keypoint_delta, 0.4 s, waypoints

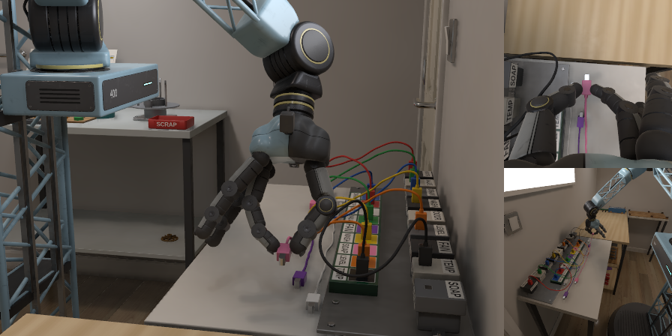R 43 293 851, -9 87 -48, -98 0 19, 12, tips 0 -22 176, 30 106 171, 0 14 178, -30 105 171. Base. Camera 394, 0 22 97, 100 0 0

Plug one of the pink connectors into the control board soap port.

R524403484501525569526525564t500514495i500493504m500480491r500492505 B500500500
